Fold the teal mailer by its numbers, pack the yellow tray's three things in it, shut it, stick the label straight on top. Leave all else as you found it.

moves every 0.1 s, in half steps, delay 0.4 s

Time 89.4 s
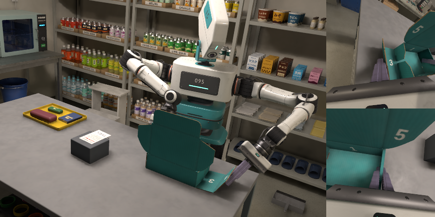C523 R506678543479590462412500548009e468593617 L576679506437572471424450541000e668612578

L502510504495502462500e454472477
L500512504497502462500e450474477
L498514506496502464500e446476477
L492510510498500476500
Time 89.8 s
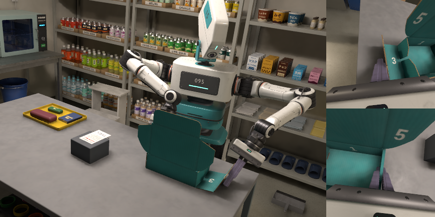C523 R506678543479590462412500548009e468593617 L576680507456583465415474546000e661604575

L486508514
L486508510
L488506508506502502500
L490506506508502506500
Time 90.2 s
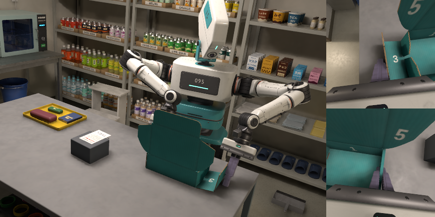C523 R506678543479590462412500548009e468593616 L576681508477589462412498548000e653599571

L492504504508500512500
L494500502510500516500
L494496502512500520500
L494494502516500526500
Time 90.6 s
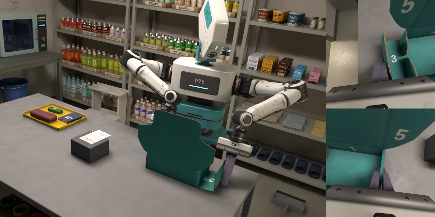C523 R506678543479590462412500548009e468593617 L575681509480591462412501548000e650599570

L496492502518500532500
L494488502518500534500
L492482502518500532500
L490478502518500532500
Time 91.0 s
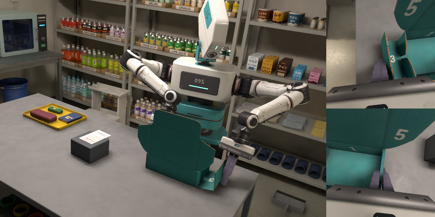C523 R506678543479590462412500547009e468593617 L574680510469590469413486547000e656603572

L488474504516500532500
L484472506514500528500
L480472508512500524500
L476476510512500522500
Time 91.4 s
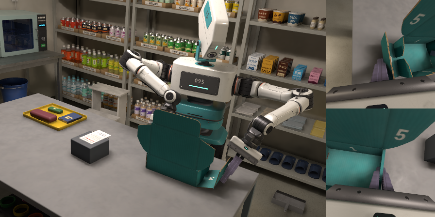C523 R506678543480590462412500547009e467593617 L573677510448583481420459544000e662610574

L476480512512500520500
L484490506508500514500
hold
hold
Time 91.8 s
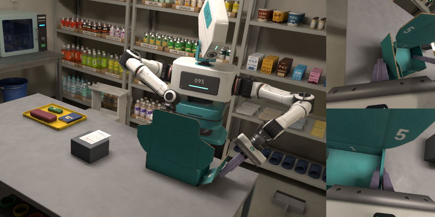C523 R506678543480590462412501547009e467593617 L569671512432572489430440538000e665614575

hold
hold
hold
hold
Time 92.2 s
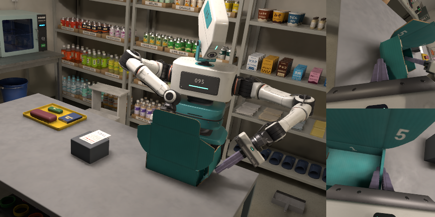C523 R506678543480590462412501547009e467593617 L567669514426567492435433535000e665615575

L500500500500500500540
L500500500500500500540
L500502498500500500540
L500502498500500500540
L500502498500500500540
L498500500500500500540
L500500498500500500521
L500500498
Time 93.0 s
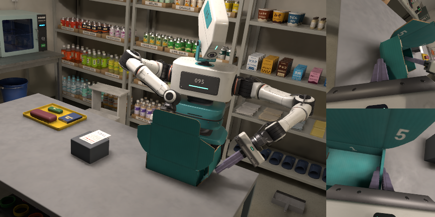C523 R506678543480590462412501547009e467593617 L567669514426567492435433536018e665615575

L496502496506498508500
L486504492514498522500
L484502490516498530500
L488492496514500528500
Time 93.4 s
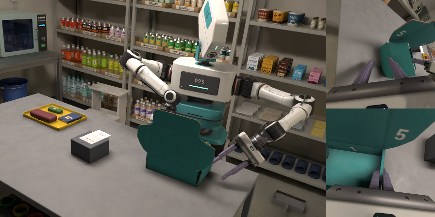C523 R506678542479590462412500547009e468593617 L567669514426567492435433536060e665615575

L488482504510500518500
L482478508506500508500
L474482512
L466486516498500498500e496482496
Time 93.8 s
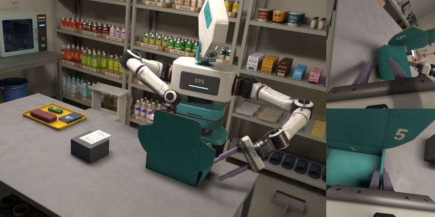C523 R506678542479590462412500547009e468593617 L564668513415553497448419528060e664622575

L466492516496500496500
L468498516498500496500
L474506512500500496492
L486512506
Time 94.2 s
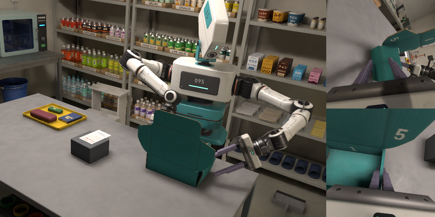C523 R506678542479590462412500547009e468593617 L559664515414550498451417526060e664620574

L496518500500500500484
L502522498502500502500
L504522496502500504479
L504522496502500504500
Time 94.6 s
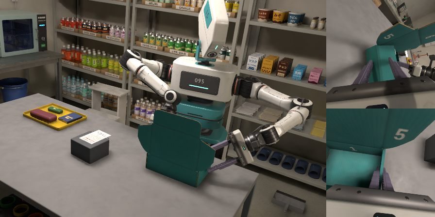C523 R506678542480590462412500547009e468593616 L554664518415552498449418527060e662619574

L502528498
L500536500498500494500
L498540502496500490500
L498536502496500488500
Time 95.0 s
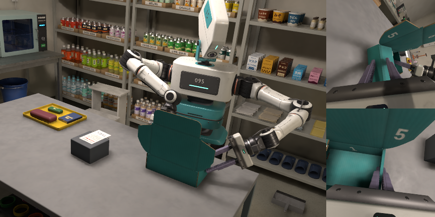C523 R506678542479590462412500547009e468593616 L554667518413550498452417526041e663622574

L498538502496502484500
L498544502494502482500
L498546502496500486500
L500544502500500490500
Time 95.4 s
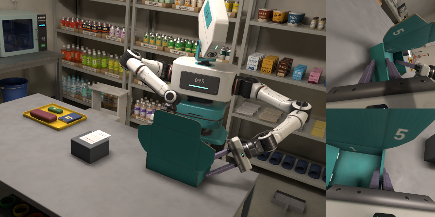C523 R506678542480590462412500547009e468593616 L554671518415552496449419528042e662622574

hold
L502542502502502492500
hold
hold
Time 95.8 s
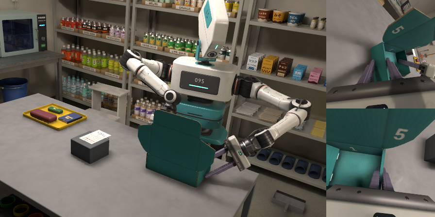C523 R506678542480590462412500547009e468593616 L553672518418557494444423531044e661620573

L498518506500500490510
L494498508498500484507
L490492510492502476500
L486494510486502470505e470438488
L488502508484502468500e466436490
L494508502484502468496
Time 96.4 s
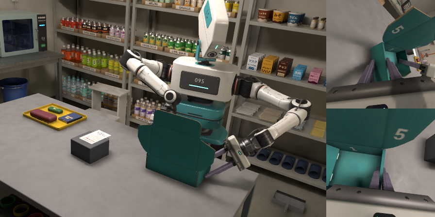C523 R506678542480590462412500547009e468593616 L553672518419559493442425532043e661619573

L494512502484502468500
L494514502484500468495
L498520500484500468500
L498522500484500468490
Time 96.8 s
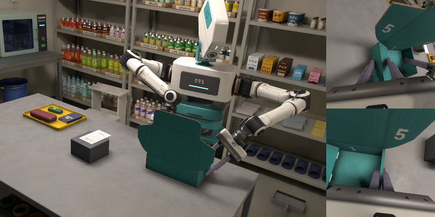C523 R506678542479590462412500547009e468593617 L553672519436575486427444539045e654604571

L502524498484500468490e452480489
L502522500484502468490e456490489
L508516496486502470490e456490491
L512508494488500474490e458482497
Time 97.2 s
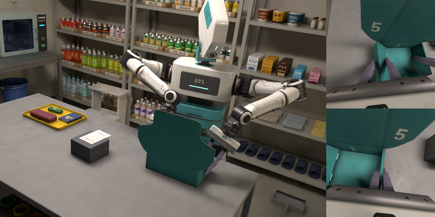C523 R506678542479590462412500547009e468593617 L552673519453585477417466544040e647596570

L512508492494500482490
L510508494498500492490
L510510494498500496490
L510510494498500494490
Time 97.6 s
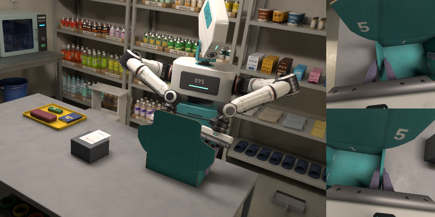C523 R506678542480590462412500547009e468593617 L553675518476590464412495547024e635590568

hold
hold
hold
L510508494502498498500
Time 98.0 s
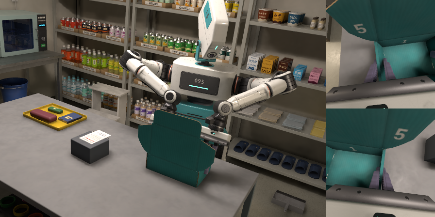C523 R506678542480590462412500547009e468593617 L554675518478590463412498548021e635589569

L512506492504498504500
L512504492506498506490
L512502492504500506491
L506506496498500494492
